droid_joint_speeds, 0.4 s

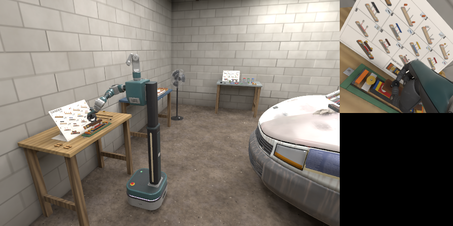R joints 79 -2 -102 97 42 -89 105, 458 193 101, -1 0 -100, 100 -1 -1, 6, tips 18 32 106, 18 61 108, 6 45 63, -10 43 56, -22 42 51. Torso joints 786. Base. Camera -750 1529 768, 28 -90 -33, -95 -30 0

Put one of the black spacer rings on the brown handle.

[-0.15, 0.02, 0.05, -0.03, -0.14, -0.02, -0.07, 1.00, 0.000, 0.000, 0.000, 0.000, 0.000, 0.000, 0.000, 0.000, 0.000, 0.000, 0.000, 0.000, 0.000, 0.000, 0.000, -0.002, 0.000, 0.000, 0.000]
